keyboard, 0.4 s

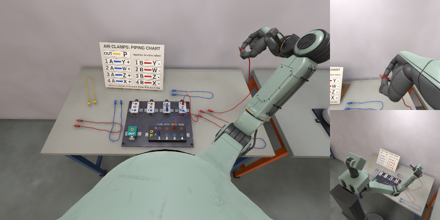R 324 380 558, -47 80 38, 39 -20 90, 0, tips 23 42 128, 24 68 131, 8 54 76, -14 52 67. Base. Head 0 56. Camera 810, 0 83 56, 100 0 0

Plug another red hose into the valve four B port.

> d2 r95 s6 i5 q5 j6 x1 thumb 1 -2 1 index 0 2 1
